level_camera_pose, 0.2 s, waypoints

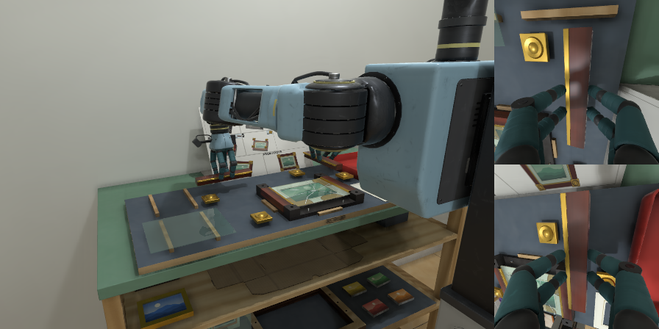R 259 325 1073, -24 96 -12, 88 27 39, 28, tips 18 -23 130, 19 22 130, -19 22 130, -19 -23 130. L -82 340 959, 6 99 -13, -41 14 90, 28, tips 18 22 130, 19 -22 130, -19 -22 130, -19 22 130. Base. Camera 416, -1 31 95, 100 2 0
R565581518476596488588527539028t500500500i500500500m500500500r500500500 L480585490506599487459514590028t500500500i500500500m500500500r500500500 B500500500

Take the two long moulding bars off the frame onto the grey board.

R565588520476596489588527539014t500507498i500489496m500490497r500511497 L478591490505599488459514590013t500494499i500511497m500511497r500489497
